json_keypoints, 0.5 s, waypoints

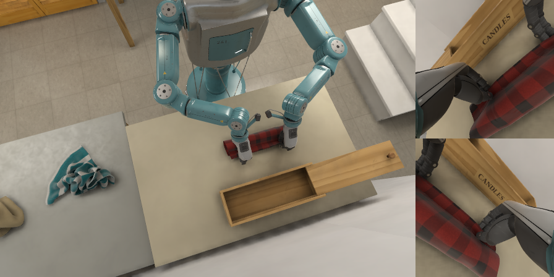R 646 -90 856, -10 0 -99, 99 0 -10, 9, tips 15 36 124, 21 60 125, 4 60 125. L 645 90 857, -10 0 -99, -99 0 10, 1, tips 15 -39 125, 21 -55 126, 4 -55 125. Base. Camera 801 -281 1812, -26 7 -96, 27 96 0
{"right": {"points": [658.2, -90.1, 975.5, 631.3, -90.1, 857.6, 660.4, -90.1, 854.6], "thumb": [15.4, 35.8, 124.1], "index": [21.1, 59.7, 125.1], "middle": [4.2, 60.3, 125.2]}, "left": {"points": [657.3, 89.8, 976.1, 634.5, 89.9, 857.9, 655.1, 89.9, 855.7], "thumb": [15.3, -39.3, 124.8], "index": [21.2, -55.4, 126.3], "middle": [4.0, -54.7, 125.0]}, "base": [0.0, 0.0, 0.000]}

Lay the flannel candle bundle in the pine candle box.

{"right": {"points": [668.4, -89.2, 999.9, 634.4, -89.1, 882.8, 677.8, -89.1, 878.3], "thumb": [15.3, 27.0, 124.6], "index": [21.2, 66.9, 125.4], "middle": [4.3, 67.4, 125.3]}, "left": {"points": [667.4, 89.5, 998.6, 630.9, 89.7, 881.8, 678.5, 89.5, 876.8], "thumb": [15.2, -23.1, 124.4], "index": [21.3, -70.6, 125.2], "middle": [3.9, -70.4, 125.2]}, "base": [-0.7, -0.3, 0.000]}
